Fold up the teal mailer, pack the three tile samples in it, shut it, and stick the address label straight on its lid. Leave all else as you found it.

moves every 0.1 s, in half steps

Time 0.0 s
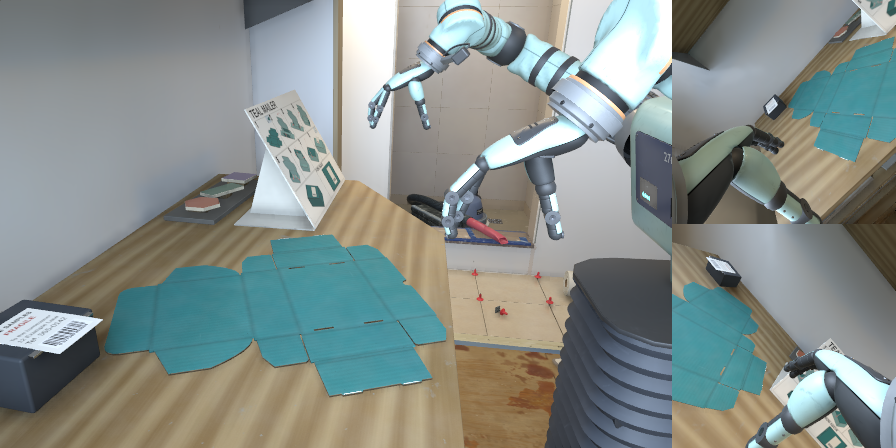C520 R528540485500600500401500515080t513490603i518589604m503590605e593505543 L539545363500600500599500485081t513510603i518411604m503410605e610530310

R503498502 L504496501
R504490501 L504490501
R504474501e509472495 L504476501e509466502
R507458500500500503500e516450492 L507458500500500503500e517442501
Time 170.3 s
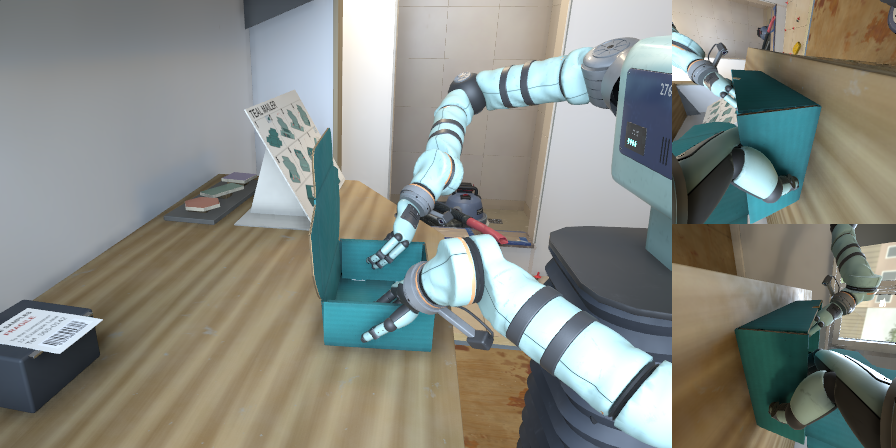C520 R516595454433574506490499401016t509527603i517557604m503554604e572532536 L510599400433574500495494400003t510471603i514455603m503455605e583577324

Rt507524490m501490496
Rt507525489
Rt506526489m501491497
hold
R496510505
hold
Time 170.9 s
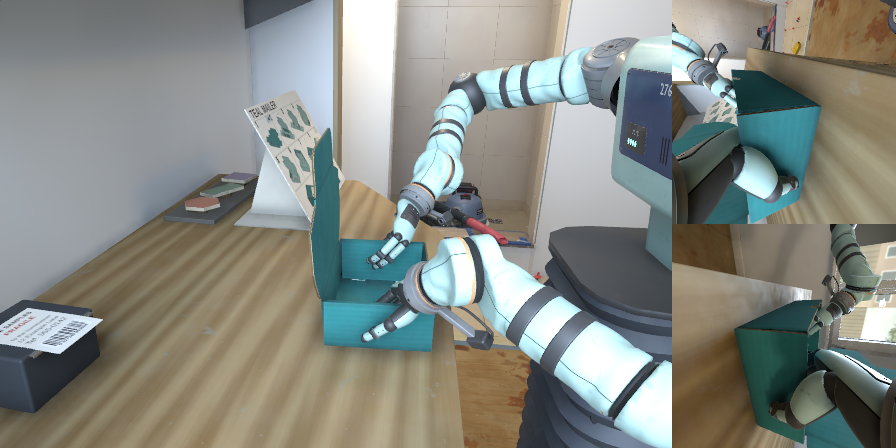C520 R516595454433574506490499401015t510527603i518557604m504554604e572532536 L510599400433574500495494400003t510471603i514455603m503455605e583577324

R496512502
hold
hold
R497508498496494499500
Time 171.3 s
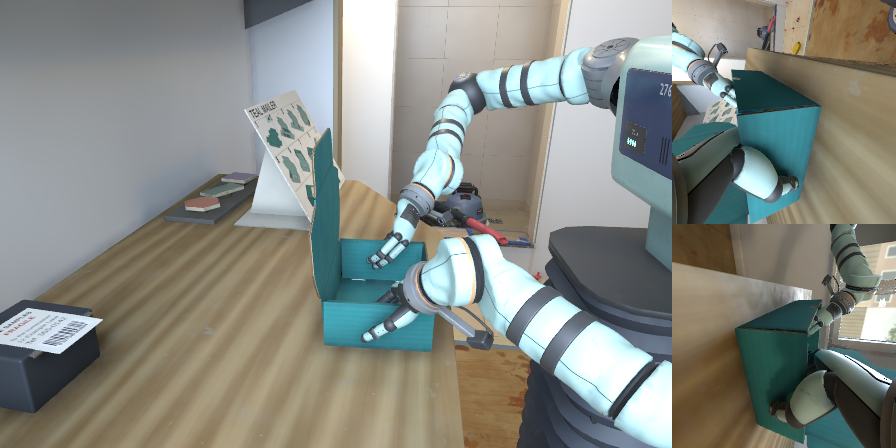C520 R516595455433574506489499401015t510528603i518556604m504554604e572532536 L510599400432574500495494400003t510471603i514455603m503455605e583577324

R499506494487488500500
R501506496484486501500
R501506496484484501500
R501504496484484501500
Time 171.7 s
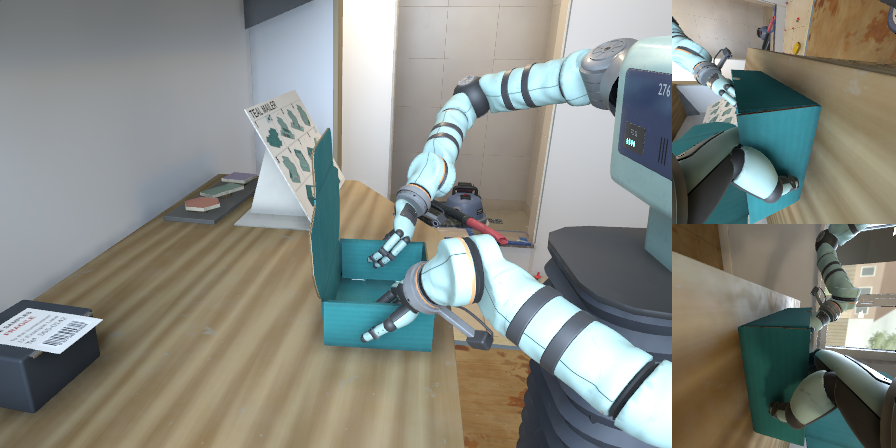C520 R516595454432573490500487401014t510527603i518556604m504553605e576534539 L510599400432574500494494400004t510471604i514455603m503455605e584577324

R502504497486484499500
R501504496490488500500
hold
hold
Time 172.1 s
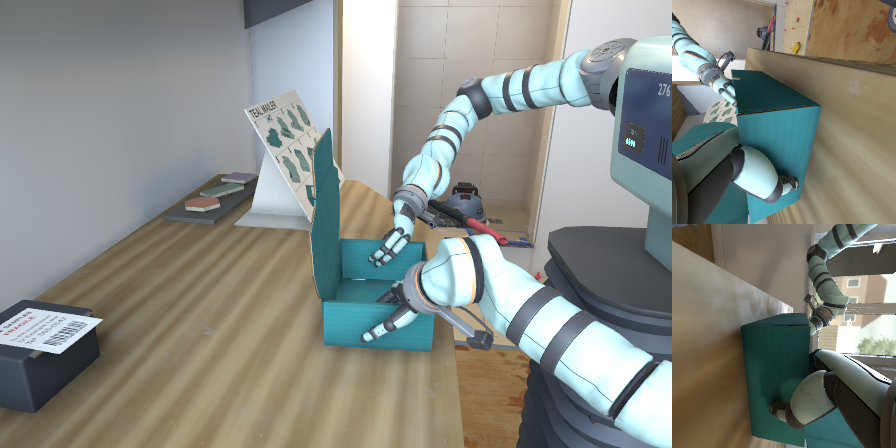C520 R516595455432571483505481402013t510528603i518556604m504553605e578535540 L510599400432574500494494400004t510471604i514455603m503455605e584577324

hold
hold
hold
R500504490507504498500
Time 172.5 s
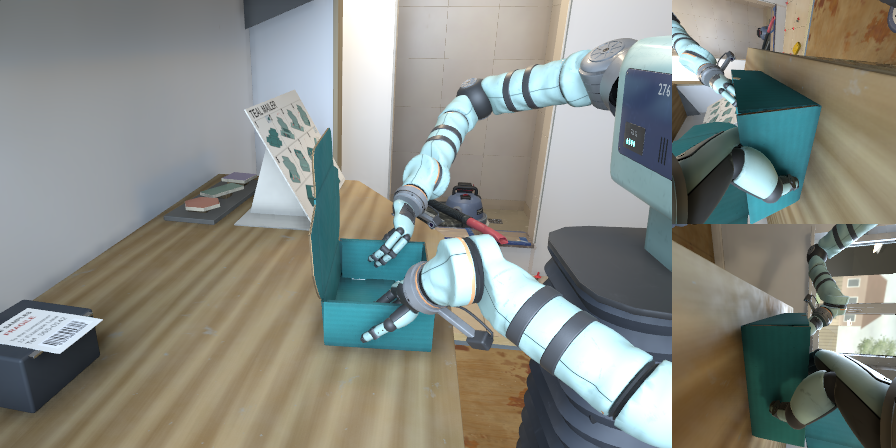C520 R516595455432572484505482402013t510528603i518556604m504553605e578535540 L510599400432574500494494400004t510471604i514455603m503455605e584577324

R499504489512510497500
R499504489514512498500
R499506489512510497500
R500506493501498498500
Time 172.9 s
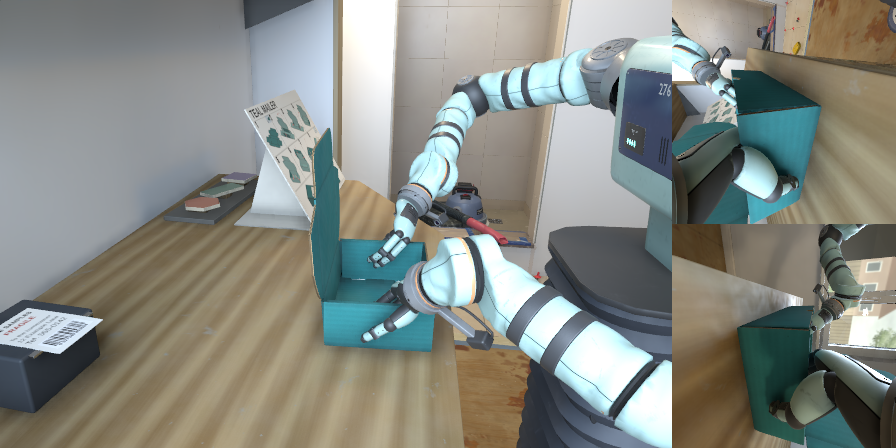C520 R516595454432573495497491400013t510528603i518555604m504553604e575533538 L510599400432574500494494400004t510471604i514455603m503455605e584577324

R501504496488486499500
R501504498483482499500
R501504498483482502500
R501504496489488501500
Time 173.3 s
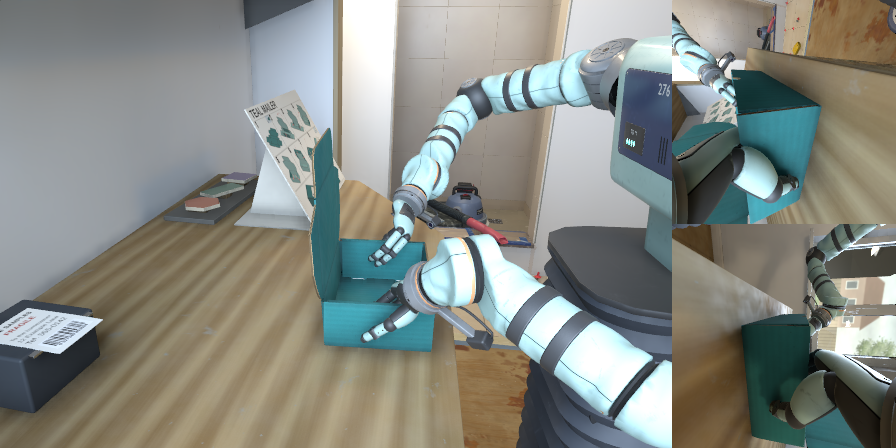C520 R517595455432571481507481402012t510529603i518555604m504553605e578535540 L510599400432574500494494400004t510471604i514455603m503455605e584577324

hold
R502502491
hold
hold
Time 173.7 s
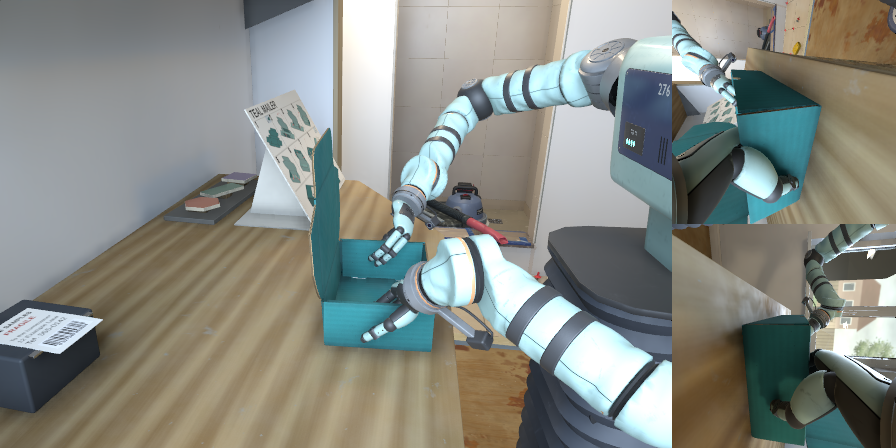C520 R516595455432571479508479403011t510530602i518554604m504553604e579535540 L510599400432574500494494400004t510471604i514455603m503455605e584577324

hold
R500504490507504498500
R501504488514512498500
R500504487517514498500t507522490
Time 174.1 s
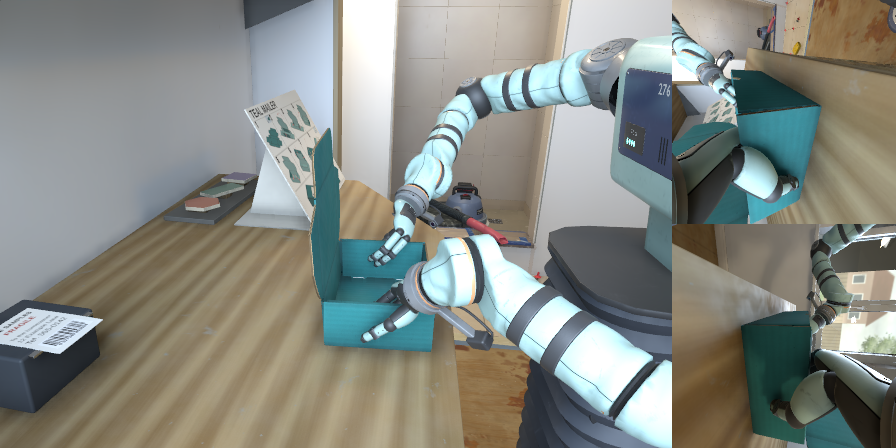C520 R516595455432572488502486401010t510530602i518553604m504552604e577534540 L510599400432574500494494400004t510471604i514455603m503455605e584577324

R499504489514512495500
R499504492500500497500
R501504496487486500500
R502504497480480503500t506524489i499489496
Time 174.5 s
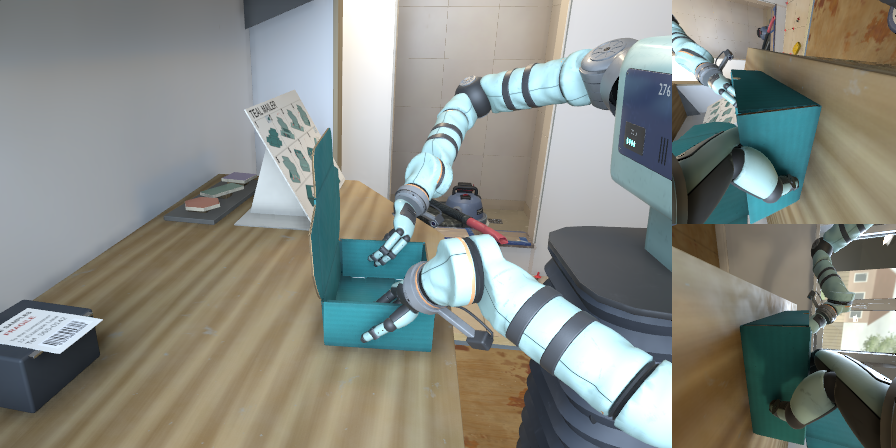C520 R516595455432572485504483402010t510529603i518552604m504551604e577534540 L510599400432574500494494400004t510471604i514455603m503455605e584577324

R502504497479480501500
R502502497487486500500
hold
hold
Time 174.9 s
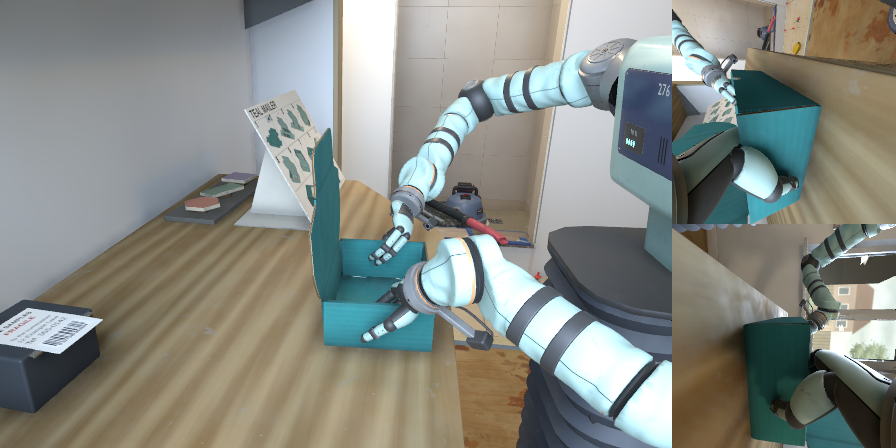C520 R517595455433570475511476403009t510530602i518552604m504551604e579536541 L510599400432574500494495400004t510471604i514455603m503455605e584577324

Rt506522491m500494497
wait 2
R500504490506504499500
R499506492512510497500
R498508493515512497500
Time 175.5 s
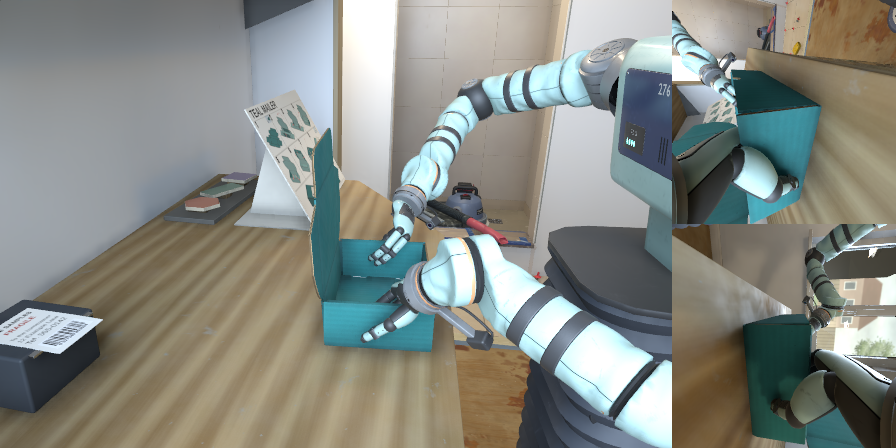C520 R516595455432571482506481402008t510531602i518552604m504552604e578535540 L510599400432574500494494400004t510471604i514455603m503455605e584577324

R495510494517514498500
R495510494518514496500
R495510494518514496500
R495510494515514497500
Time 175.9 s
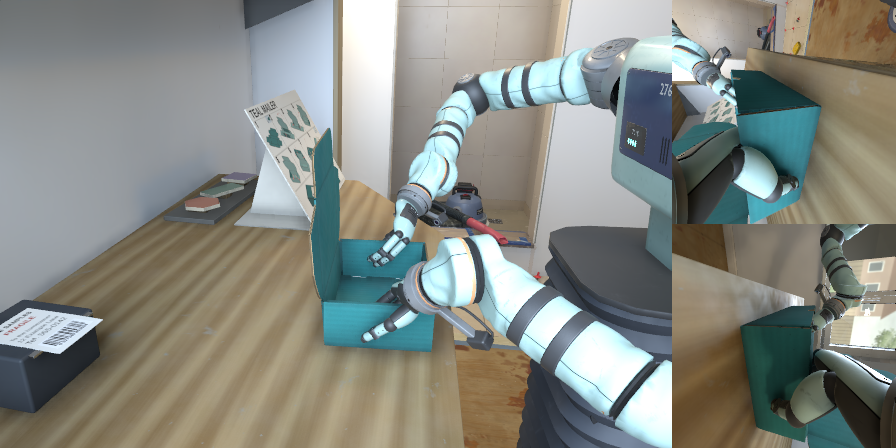C520 R516596455432573498495493400008t510531602i518552603m504551603e574532538 L510599400432574500495494400004t510471604i514455603m503455605e583577324

R496510495512512497500
R495510496510508497500
hold
hold
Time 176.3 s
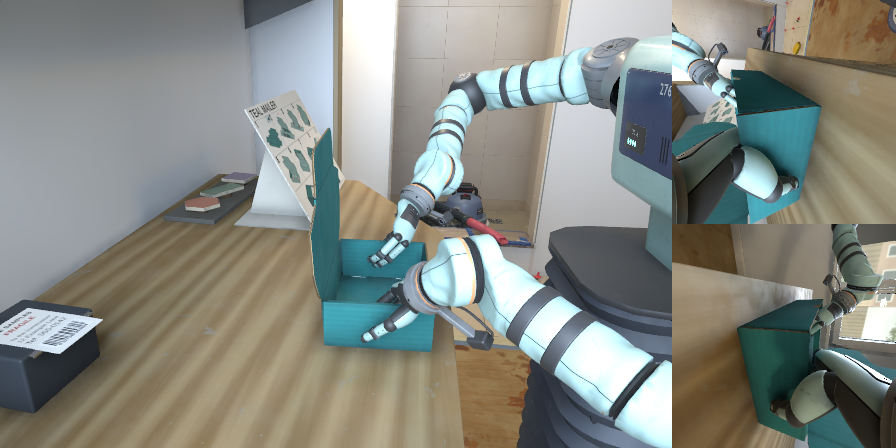C520 R516596455433574507489500401008t510530603i518551603m504551603e572532536 L510599400432574500495494400004t510471604i514455603m503455605e583577324

R496516499t506519492i499492498m500495499
R496520499503502500500t506515494i499495499m500497499
R496524499504504501500t505512495m500499500
R494526498506504499500t505510497i500496499
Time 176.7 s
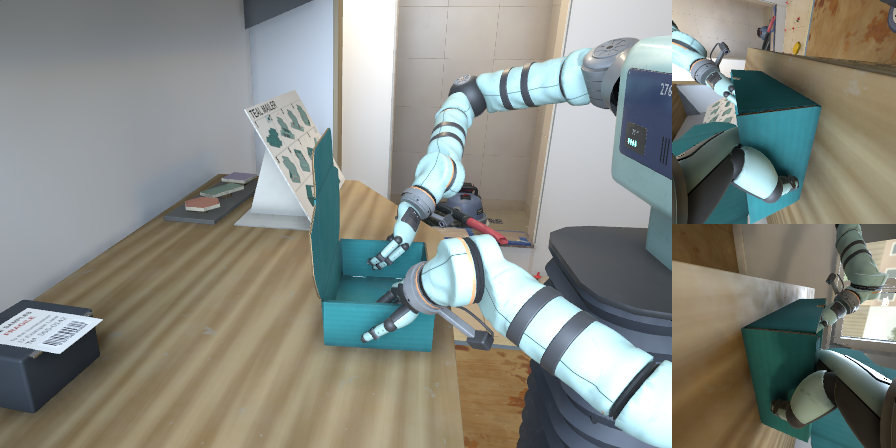C520 R516597455432573509488501401009t509530602i517552604m504552603e572534535 L510599400432574500495494400004t510471604i514455603m503455605e583577324

R495522496506504499500t504508497i500497499m500499500
R497522498504504501500t505508498i501498500
R497522498504502501500t505507498
R497524500505502504500i500499500
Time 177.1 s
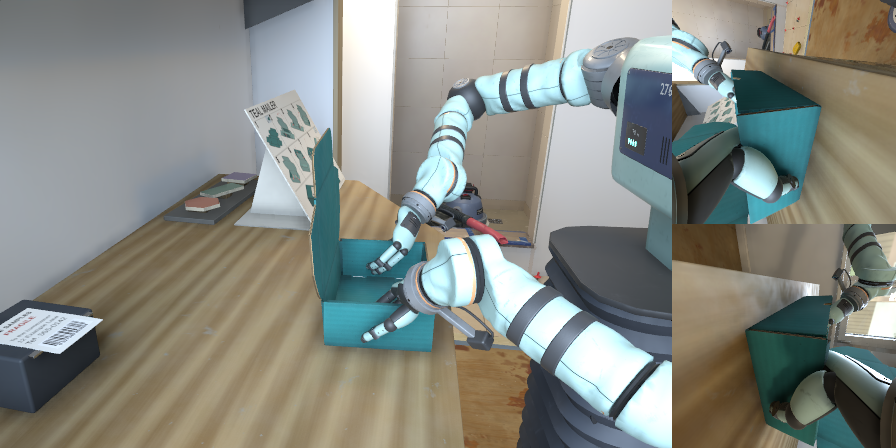C520 R516599455433573513485504401012t509528603i518553604m504552604e571535534 L510599400432574500495495400003t510471603i514455603m503455605e583577324

Rt504507498m500500501
R496522502
hold
Rt504506499
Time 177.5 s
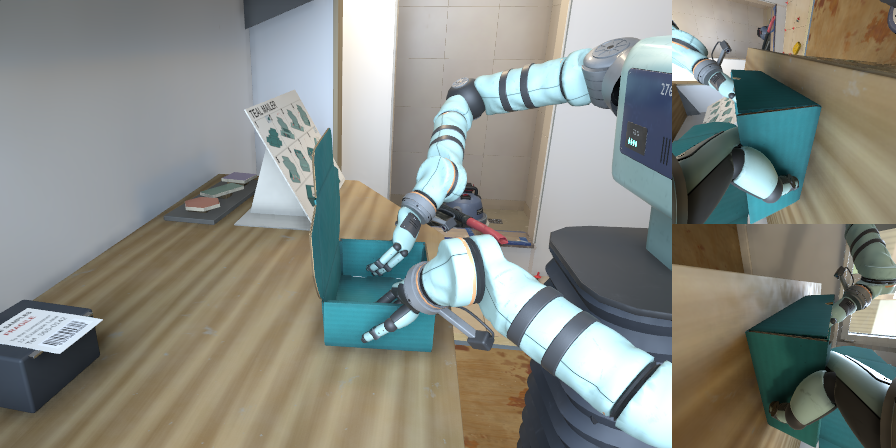C520 R517599454434574514484505401012t510528603i517553604m504553605e571535533 L510599400432574500495494400004t510471604i514455603m503455605e583577324

Rm500499499
Ri500499500
Rt503510497i500497499
R495516504t504519493i500491497m500496498
R495514504t505525489i500487495m500493497
hold
R494514501t505526488i500485494m500491497
R494516501
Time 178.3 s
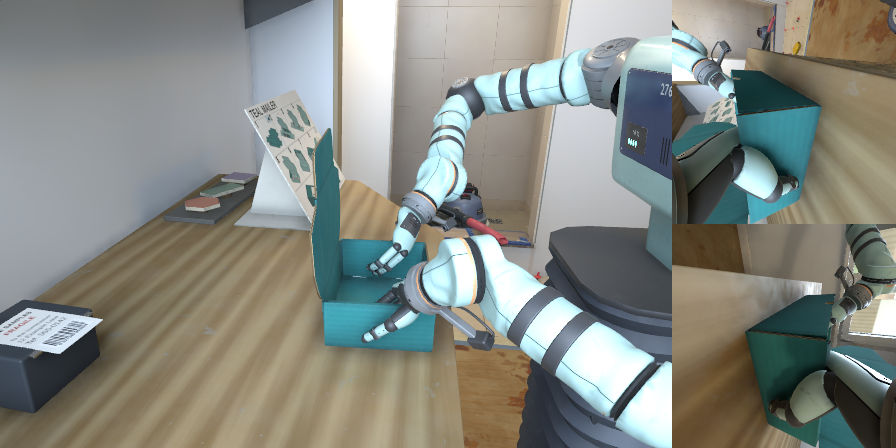C520 R517599455434574515484505401010t511529603i517552604m503551604e570535533 L510599400432574500495494400004t510471604i514455603m503455605e584577324

hold
R496518502i499486495
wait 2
L496506499t503485495i502506498m500505498
L496498499t501500500i500501500m500501500
L494490498502502504500t500501500i499499500m500499500
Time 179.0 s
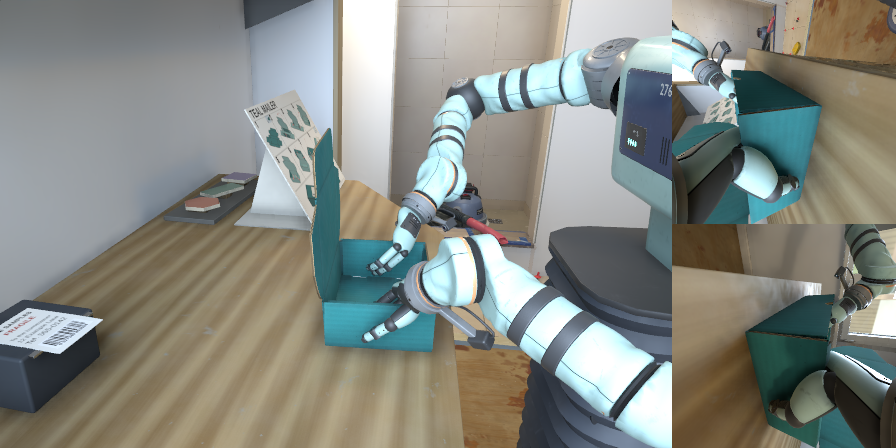C520 R517599454434574514484505401010t511529603i517551604m503551604e571535534 L510599400432574500494494400005t510472604i515454604m503454605e583577324

L495482496502502501500t500501500i499499500m500499500
L498470496502502497500t499502499i499498499m500498499
L498458496503502490500t499503500i500498499m500498499
L496454495501502483500t500508500i500490500m500488499
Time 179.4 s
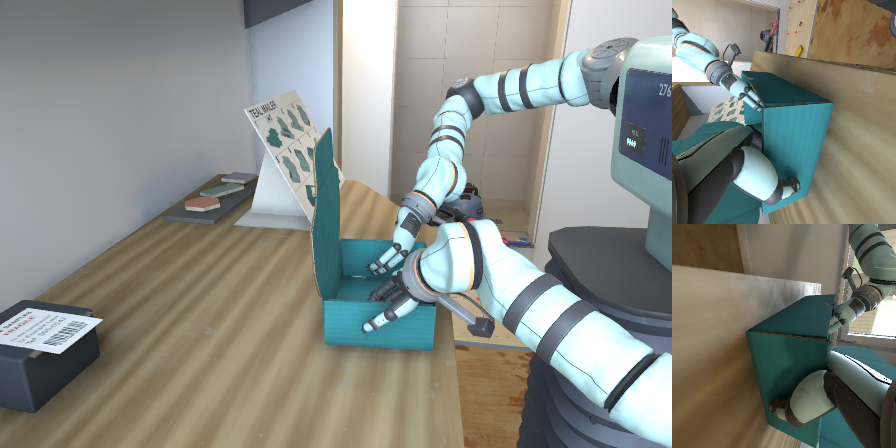C520 R517599454434574514484505401010t511529603i517551604m503551604e571535534 L510593399435576502493496400011t510474603i514451603m503450605e580573322

L496452495499502479500t502510501i502483501m501488499
L496454495496500472500i502483502m501488500e449454494
L498458493494500468500i503493501m500495500e447450497
L501464486493498467500i502501500e455448493
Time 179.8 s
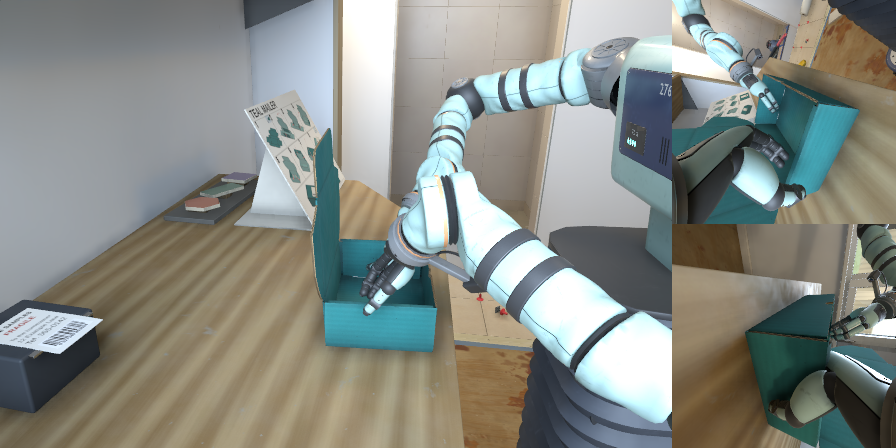C520 R516599454434574514484505401010t511529603i517551604m503551604e571535534 L510584397451587500492495400035t512483604i516434605m504437605e569563320

L507474480492498468500i502504500
L506488482493498477500
L505500486495498486500
L503504492498500493500
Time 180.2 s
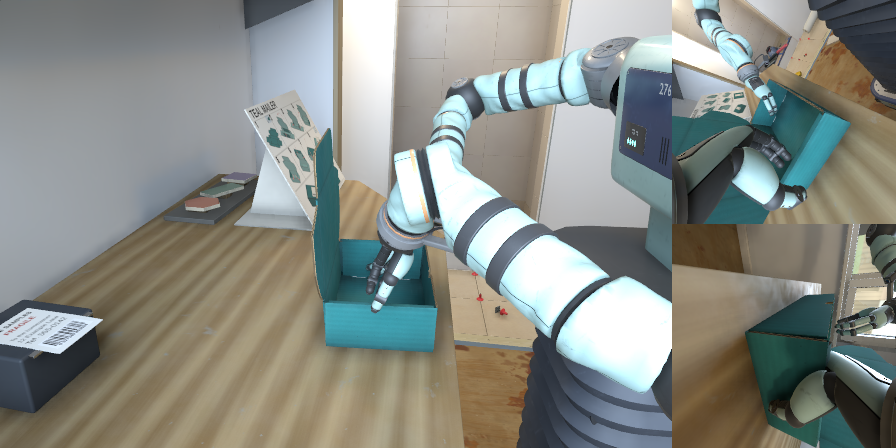C520 R516599454434574514484505401010t511529603i517551604m503551604e571534534 L512581393467594495492492401034t512484604i518438605m503437605e565555318

hold
hold
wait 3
L499500504
hold
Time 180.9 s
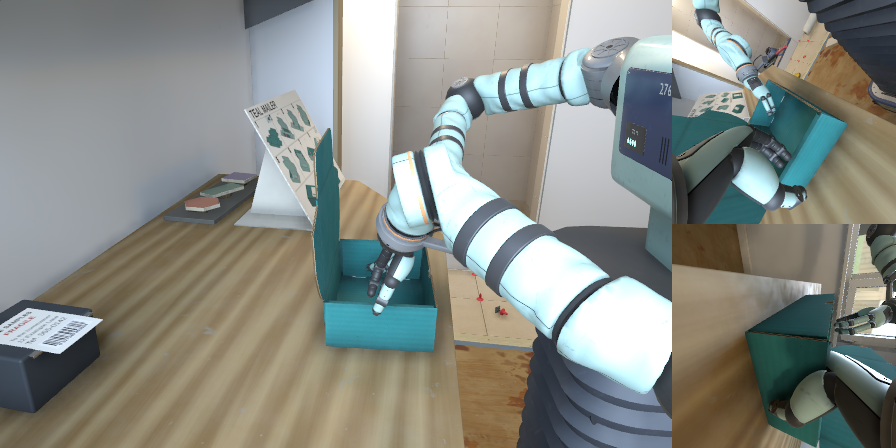C520 R516599454434574514484505401010t511529603i517551604m503551604e571534534 L512582393468595495492492401034t512484604i518438605m503437605e565555318

hold
hold
R498512503 L502506501500498500500
R499510502 L503512502
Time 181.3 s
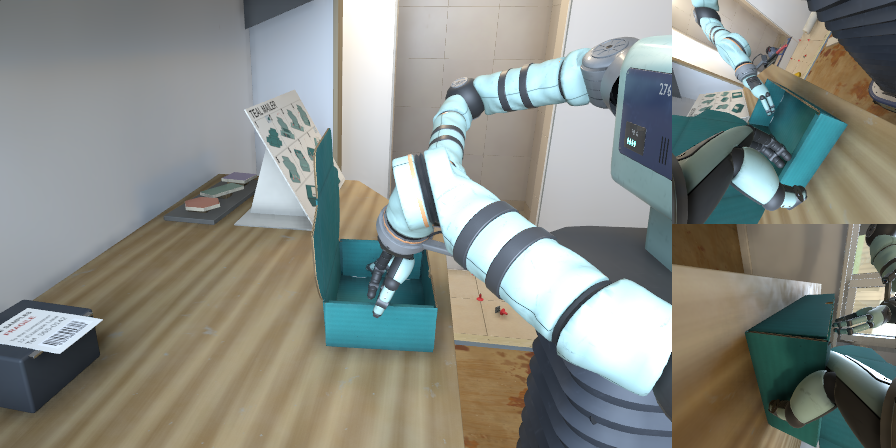C520 R516599454434574514484505401010t511529603i517551604m503551604e571534534 L512583393468595495492492401034t512484604i518438605m503437605e565556318

R498506499 L502510501
R500502500 L501512498i500498501
R500502500 L501516498498500499500
R500502497 L500520497
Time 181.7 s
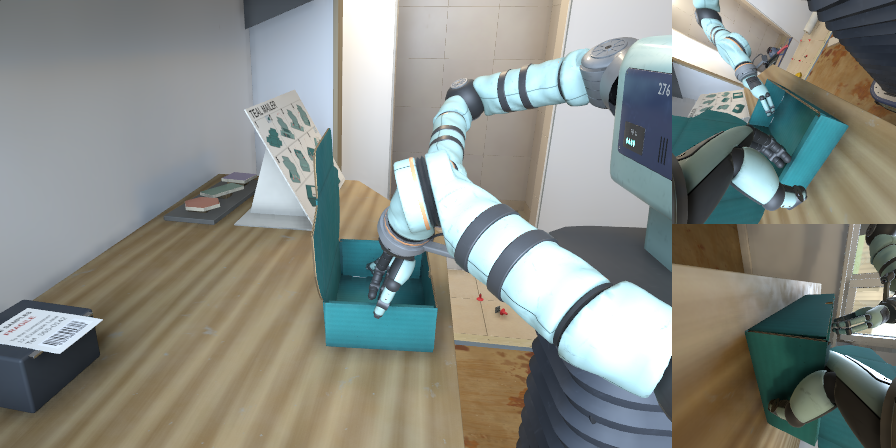C520 R516599454434573514484505401009t511529603i517551604m503551604e571535534 L513583394468595496492493401033t512484604i517441604m503437605e565556318

L498524496i501495501
L499528494i502494502
L499528494i502492502
Li502491503
Li502490503
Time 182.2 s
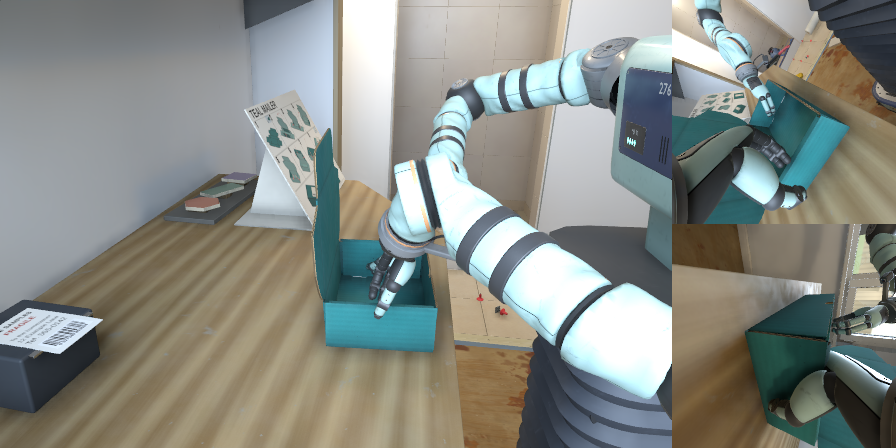C520 R517599454433573514484505401009t512529603i517551604m503550604e571535533 L513584395468595497492494400032t512484604i516443603m503437605e566557318

Li503488503
Li503487503
Li503486503
L498526493i504485503
R498500499492500507500 L498524493i504485503
R498498499485500506500 L498522493i505484503
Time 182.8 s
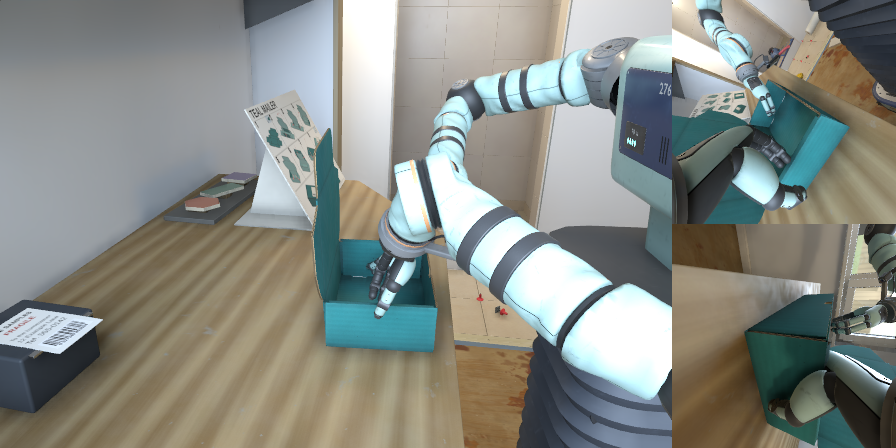C520 R516599454433573513484503401008t512529603i517550604m503550604e572536534 L513583394468595497492494400033t512484604i516441604m503437605e566557318

R500496500482498507500 Li505484503
R500496500481498508500 Li506485502
R500496500480498510500t503527487i500490495m501494497
R500496503478496509500i500491496 Li506485501
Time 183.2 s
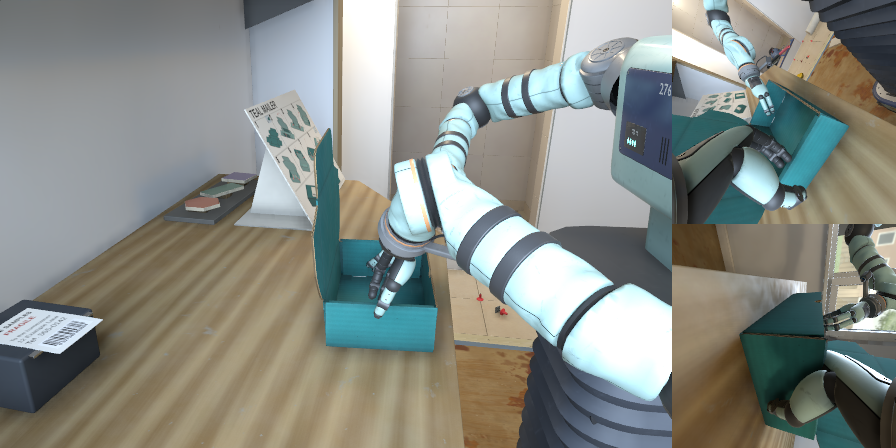C520 R516598454432573505482491402008t512528604i517547603m503549604e577540537 L513583394468595497493494400033t512484604i517439606m503437605e566557317

R500496503481496508500i500492496 Li506484501
R500496503484496508500
hold
R499498502492494507500
